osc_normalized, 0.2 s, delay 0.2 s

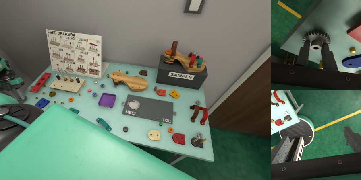R 495 -412 522, 0 0 -100, 0 -100 0, 110. L 177 870 25, -30 -30 -91, 70 -71 0, 24. Base. Head 27 52. Camera 120 36 659, 55 28 -79, 46 -89 0

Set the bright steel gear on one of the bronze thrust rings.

[0.000, 0.000, 0.000, 0.000, 0.000, 0.000, -1.00, 0.018, -0.006, 0.034, 0.000, 0.000, 0.000, 1.00, 0.000, 0.000, 0.000, 0.000, 0.000]
